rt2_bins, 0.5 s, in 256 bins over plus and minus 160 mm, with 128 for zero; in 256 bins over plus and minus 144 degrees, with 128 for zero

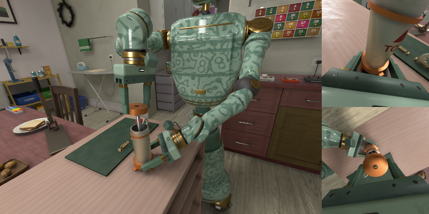R 615 -118 218, 11 -5 -99, 93 -36 12, 65. L 612 -116 23, 47 -77 -42, -85 -53 1, 71. Base. Camera 960 111 379, -85 -37 -38, -38 92 -6

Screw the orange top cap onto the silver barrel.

0 129 128 113 128 128 131 127 128 128 128 128 128 128 113 128 128 128
